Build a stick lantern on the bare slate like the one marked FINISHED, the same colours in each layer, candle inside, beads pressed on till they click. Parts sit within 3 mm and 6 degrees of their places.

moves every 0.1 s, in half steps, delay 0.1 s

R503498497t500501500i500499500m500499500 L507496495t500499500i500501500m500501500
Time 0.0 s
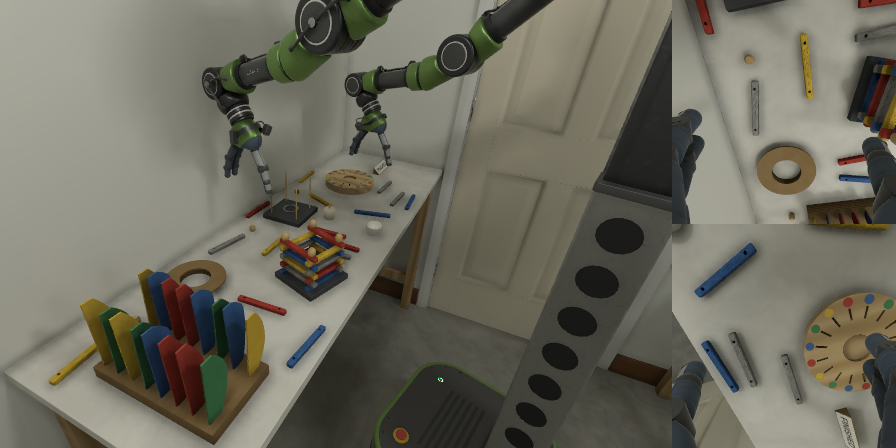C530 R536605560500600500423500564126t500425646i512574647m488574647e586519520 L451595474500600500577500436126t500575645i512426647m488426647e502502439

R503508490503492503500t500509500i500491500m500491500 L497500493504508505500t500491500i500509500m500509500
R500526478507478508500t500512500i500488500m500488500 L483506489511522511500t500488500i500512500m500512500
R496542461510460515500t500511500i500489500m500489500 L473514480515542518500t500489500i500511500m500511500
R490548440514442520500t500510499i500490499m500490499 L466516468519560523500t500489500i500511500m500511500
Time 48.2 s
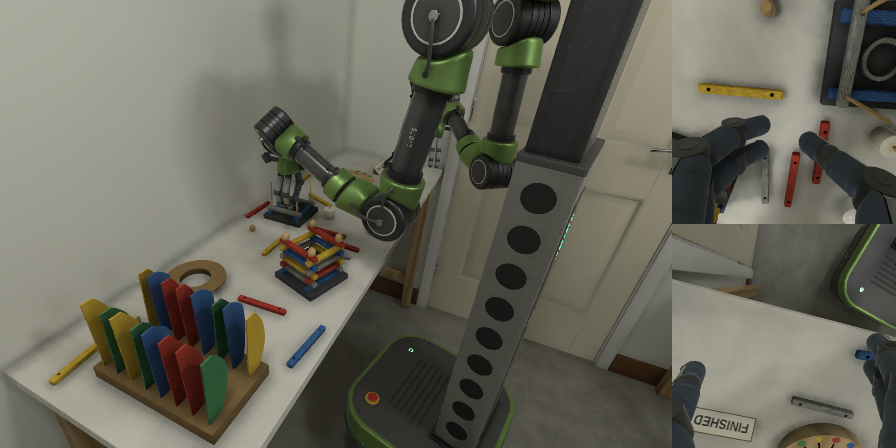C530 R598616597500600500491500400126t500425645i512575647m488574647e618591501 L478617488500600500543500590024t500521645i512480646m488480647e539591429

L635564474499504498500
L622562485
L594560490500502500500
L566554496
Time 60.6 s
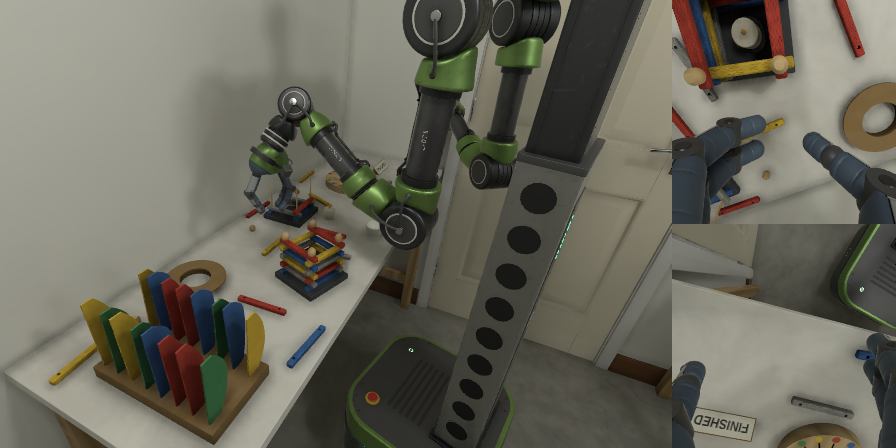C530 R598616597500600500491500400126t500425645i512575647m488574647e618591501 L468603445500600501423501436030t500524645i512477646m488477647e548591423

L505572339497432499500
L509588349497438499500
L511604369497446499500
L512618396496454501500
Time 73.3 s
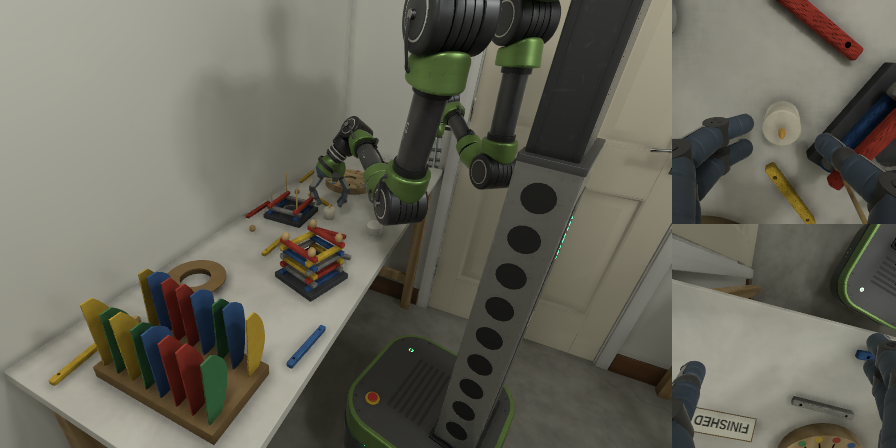C530 R598616597500600500491500400126t500425645i512575647m488574647e618591501 L503632522500600500400500490050t500534645i512467646m488467647e543590441

L501528497t500489500i500512500m500512500
Lt500489500m500512500
Lt500498500i500501500m500501500
Lt500497499i500502499m500503499
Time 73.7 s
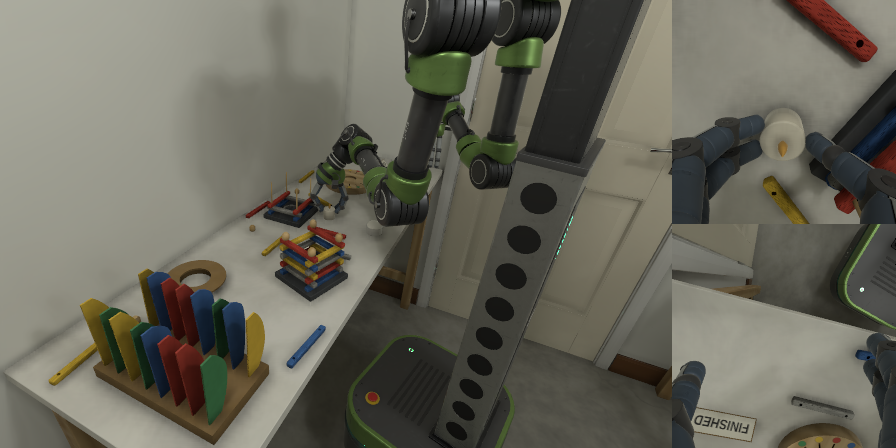C530 R598616597500600500491500400126t500425645i512575647m488574647e618591501 L503637521500600500400500490032t500525645i512477646m488476647e543590440

Lt500493498i500505499m500506498
L500496500t500489497i500509498m500509498
L499476498
L495452498m500509498
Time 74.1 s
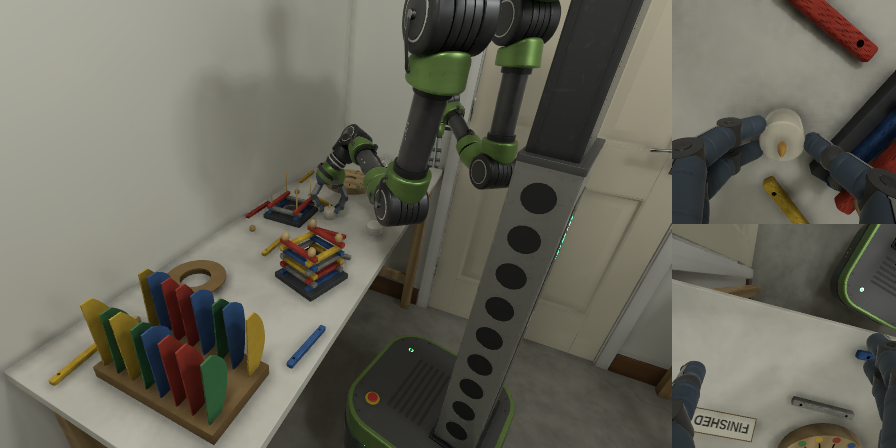C530 R598616597500600500491500400126t500425645i512575647m488574647e618591501 L503637521500600500400500490030t500524644i512478646m488476646e543590440

L472428493500506500500t500492498i500506499m500507498
L445414489500516500500t500494499i500504499m500506499
L411414489500536500500
L385424493500554500500
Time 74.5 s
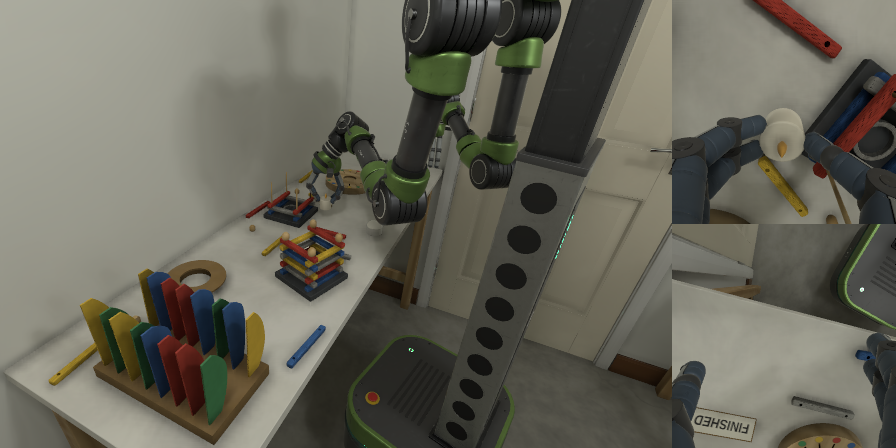C530 R598616597500600500491500400126t500425645i512575647m488574647e618591501 L498626521501600500400501495030t500524645i512477646m488476647e542590441

L374448502501554502500
L376472514501540502500
L400500516501524502500t500492498i500506499m500507498
L429518516t500491497i500507498m500508497
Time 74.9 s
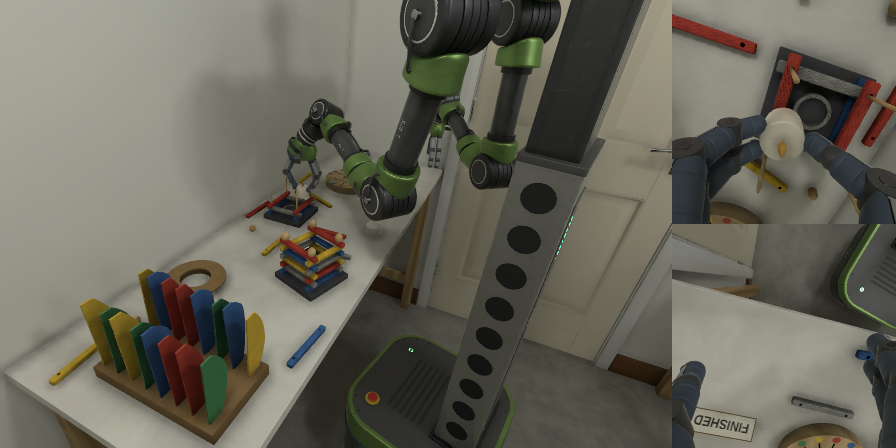C530 R598616597500600500491500400126t500425645i512575647m488574647e618591501 L479618522501600500402501521030t500524645i512477646m488476647e536588445

L459520510m500509497
Lt500491497
hold
hold
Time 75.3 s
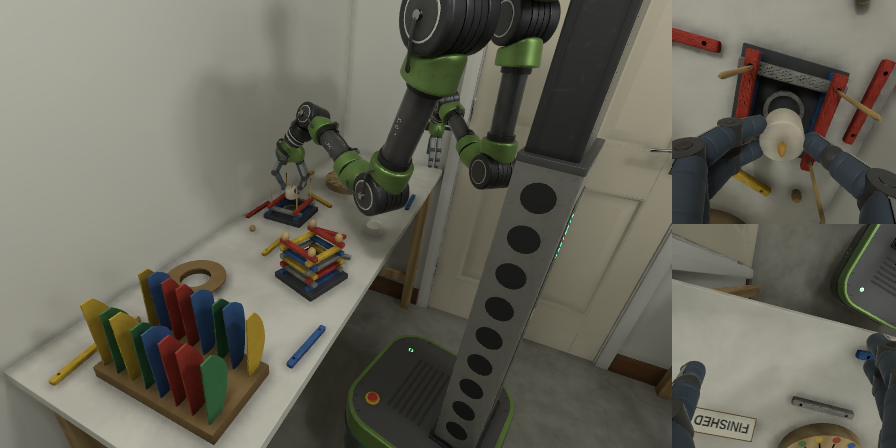C530 R598616597500600500491500400126t500425645i512575647m488574647e618591501 L472621524501600500403501524030t500524645i512478646m488477646e533587448

hold
L502508499
L502518499
L502530499
L501538497
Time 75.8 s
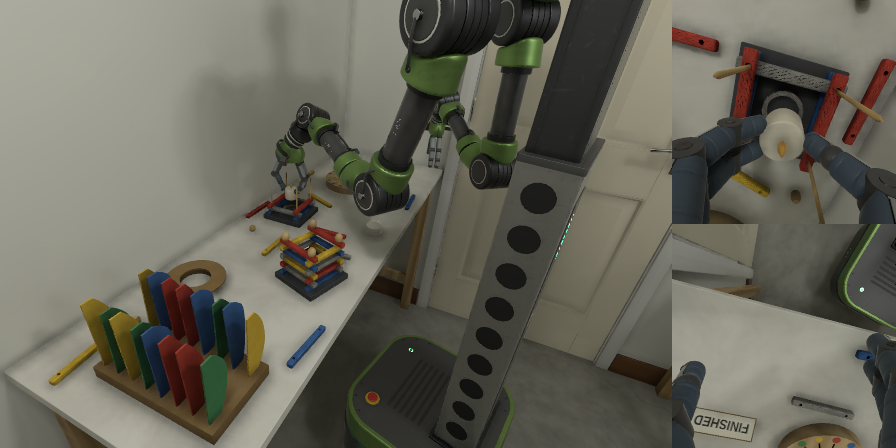C530 R598616597500600500491500400126t500425645i512575647m488574647e618591501 L472622524501600500403500524030t500524645i512478646m488477646e533587448

L501542497
L501540497
L501534497
L501526497
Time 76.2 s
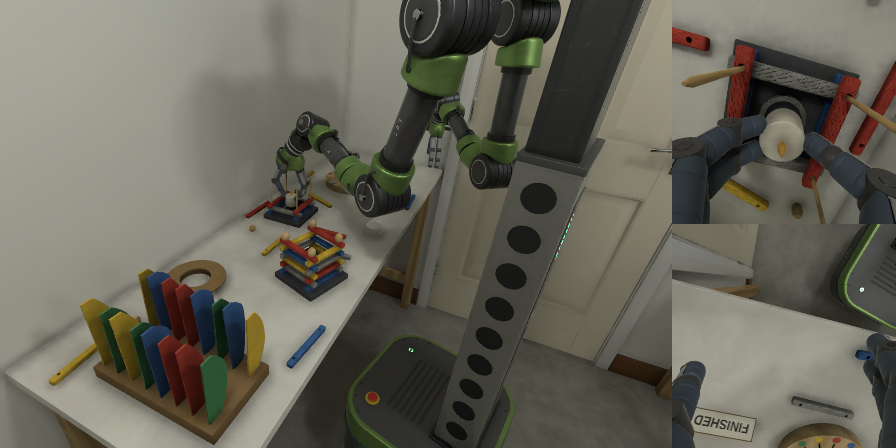C530 R598616597500600500491500400126t500425645i512575647m488574647e618591501 L472629524501600500403501524030t500524645i512478646m488477646e533587447

L501520497
L501516497
hold
hold
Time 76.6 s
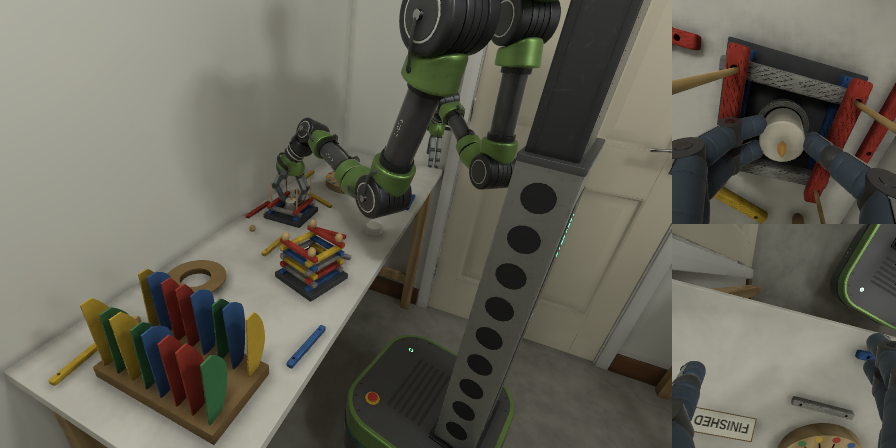C530 R598616597500600500491500400126t500425645i512575647m488574647e618591501 L472633524501600500403501524030t500524645i512478646m488477646e534587446

hold
Lt500493499i500505499m500506499
Lt500498500i500502500m500502500
Lt500501500i500499500m500499500
Lt500502500i500498500m500498500
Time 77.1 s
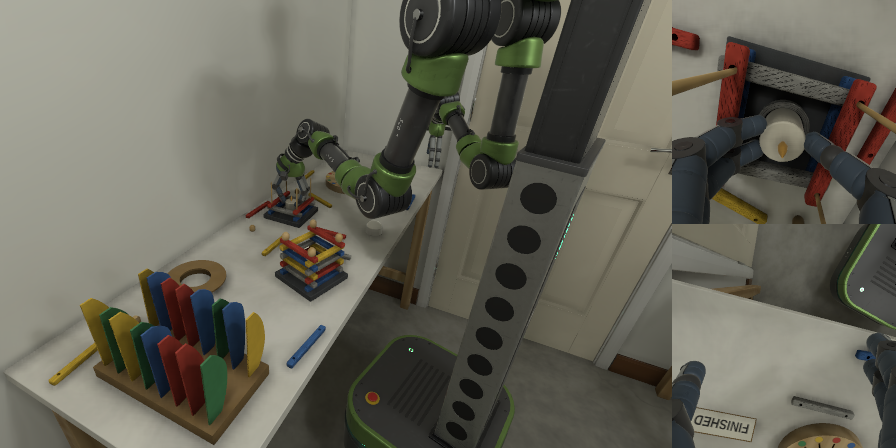C530 R598616597500600500491500400126t500425645i512575647m488574647e618591501 L472633524501600500403500524031t500525645i512478646m488476647e534588446

Lt500503500i500496500m500497500
Lt500504500i500495500m500496500
Lt500506500i500491501m500495500
Lt500508501i500490501
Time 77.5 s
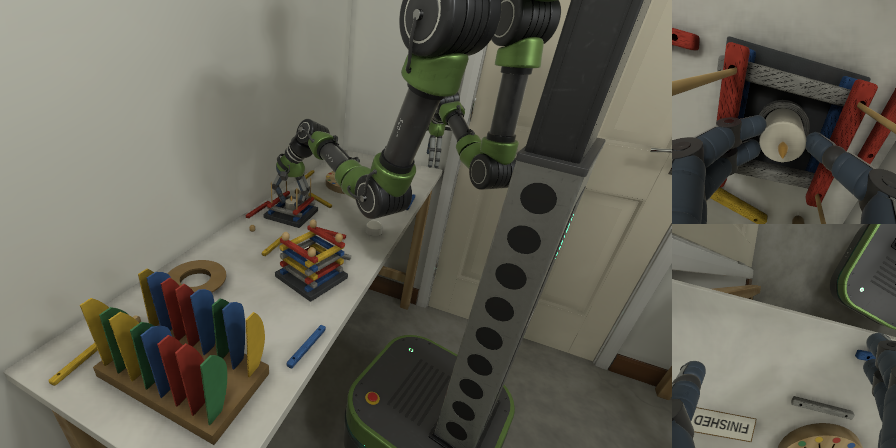C530 R598616597500600500491500400126t500425645i512575647m488574647e618591501 L472633524501600500403501524034t500526645i512477645m488473646e534588446

Lt500509501i500488501m500496500
Lt500510501i500487501m500496500
Lt500511501i500487501
Li500486502m500497501
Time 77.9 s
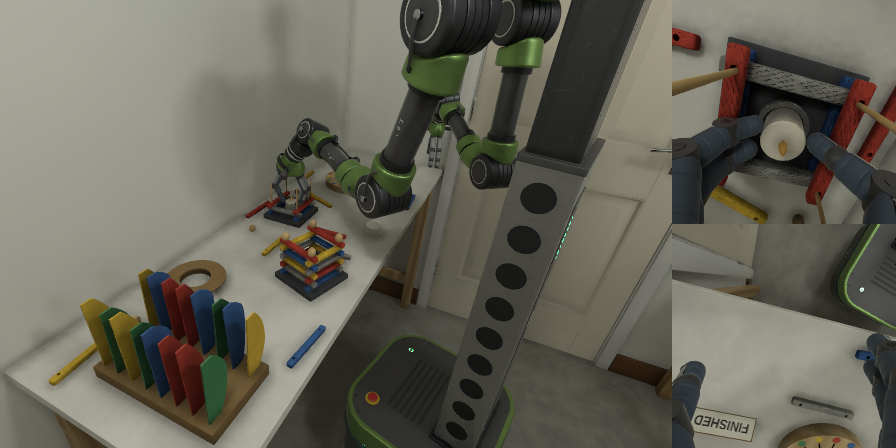C530 R598616597500600500491500400126t500425645i512575647m488574647e618591501 L472633524501600500403500524038t500528644i512475645m488471646e534587446

L499500498t500512502i500486502m500497501
L499472498i500485503
L501438496500496500500t500513501i500485502m500497500
L499394485501478502500t500512501i500486502m500499500
L499364466501454502500t500498501i500502501m500505500
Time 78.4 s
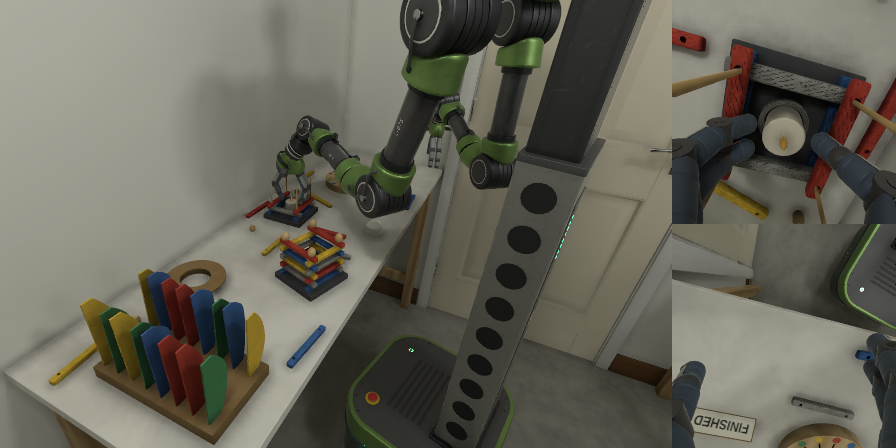C530 R598616597500600500491500400126t500425645i512575647m488574647e618591501 L472629524501600500403501524051t500534646i512466647m488468647e533587447

L496366427500426500500t500489500i500511499m500512500
L489388389500404500500t500488500i500512499
L478420364500390500500t500487499i500514499m500506500
L468446352503384501500t500493499i500506499m500503499
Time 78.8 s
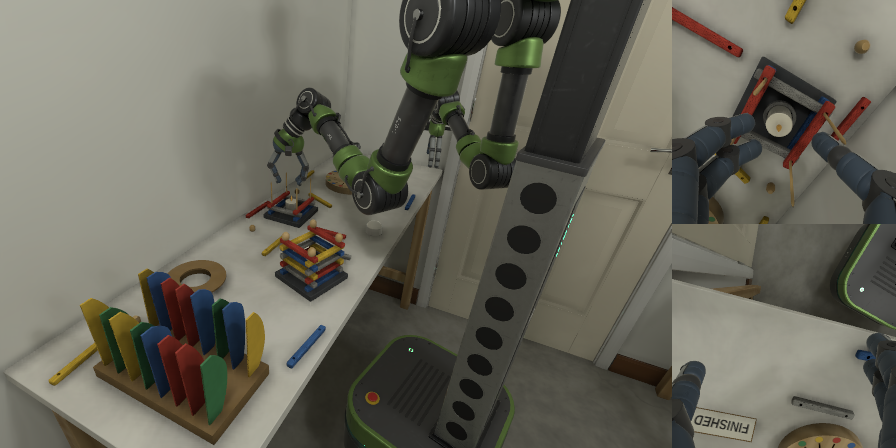C530 R598616597500600500491500400126t500425645i512575647m488574647e618591501 L471610515500600501400500491040t500530646i512470647m488477647e532587449

L459466347512386515500t500494500i500506500m500502500
L452478343518390532500t500498499i500502499m500503499
L445484341523394543500t500495498i500504499m500505499
L440488345528396550500t500498500i500501500m500501500
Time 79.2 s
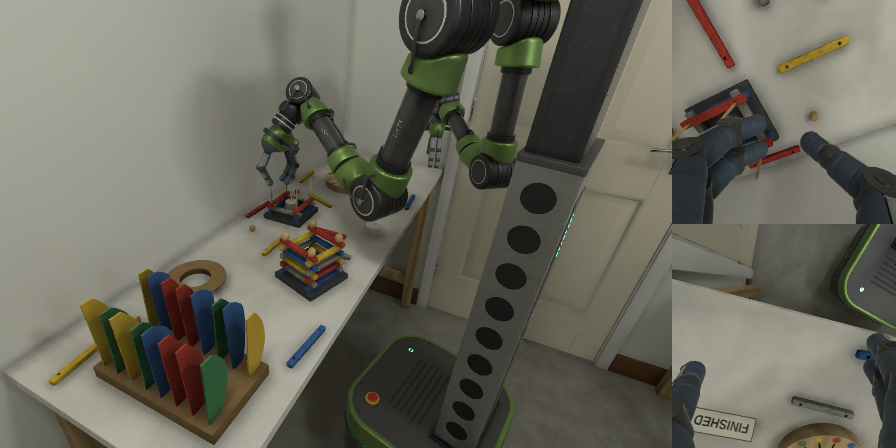C530 R598616597500600500491500400126t500425645i512575647m488574647e618591501 L465603492492600505424497435026t500522646i512477647m488480646e532588442

L435490351532396550500t500495499i500504499m500502499
L434492360538398548500t500501501i500501501m500498501
L434494373547400545500
L439496386555404542500t500503501
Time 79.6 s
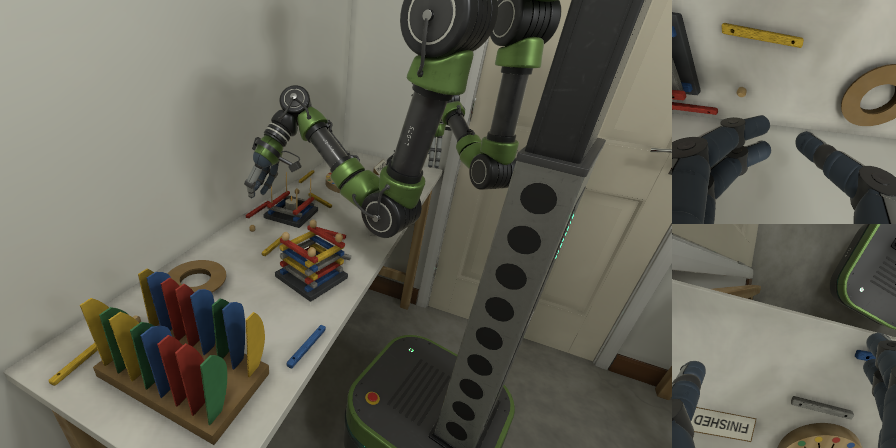C530 R598616597500600500491500400126t500425645i512575647m488574647e618591501 L454601469463592509472498404020t500518645i512480646m488482646e538591432

L446496400563406535500
L452496411570410531500
L458496422574412525500
L461498431579414521500
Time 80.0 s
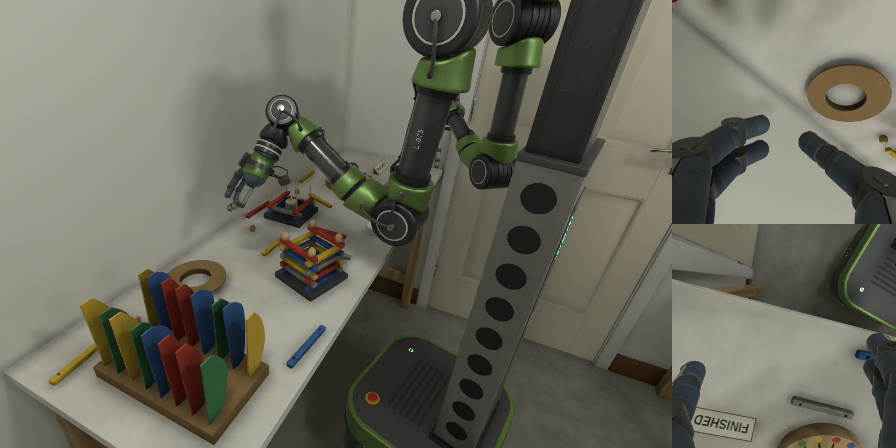C530 R598616597500600500491500400126t500425645i512575647m488574647e618591501 L444600453440579512520530407024t500521646i512480647m488481647e542591426

L466498438582414516500
L468498444582416512500
L469498447584416505500
L470498449584416498500
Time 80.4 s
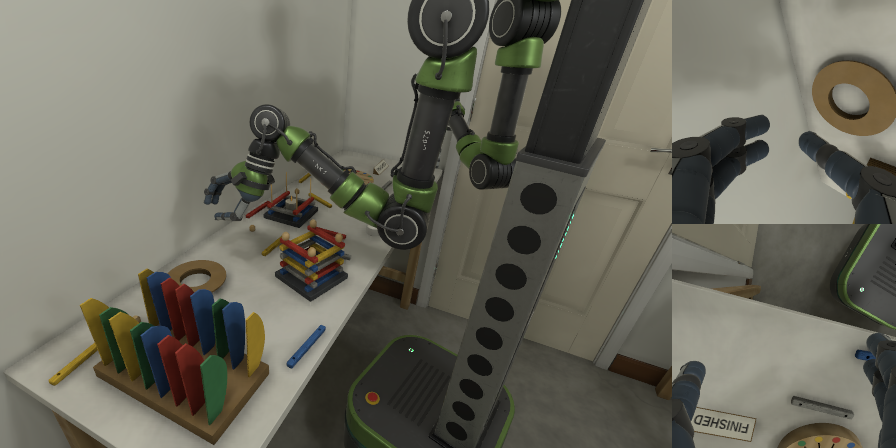C530 R598616597500600500491500400126t500425645i512575647m488574647e618591501 L437600442425565512553570453024t500521646i512480647m488481647e543591424

L470498451584416492500
L468496452583416488500
L468496450581414482500
L465496449579414477500
